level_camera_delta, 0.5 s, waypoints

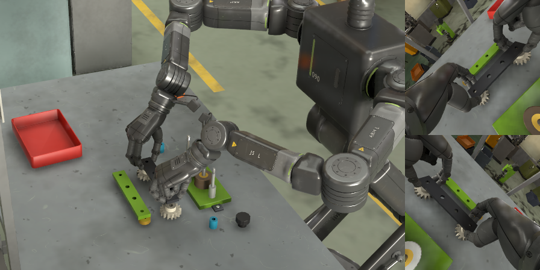R -86 1055 1403, 4 100 -6, -74 -1 -67, 27, tips 16 25 124, 23 70 125, 6 65 124, -10 42 56, -22 42 51. L -21 1054 1265, -2 100 7, 99 1 15, 27, tips 17 -24 124, 23 -69 126, 6 -64 125, -10 -43 56, -22 -42 51. Base. Camera 1106, 3 57 82, 100 -6 0

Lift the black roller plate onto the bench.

R500517500500500500485t499531489i499482495m500488496r500501500l500500500 L502518500500501500485t498467487i498521494m499514493r500499500l501501501 B500500500
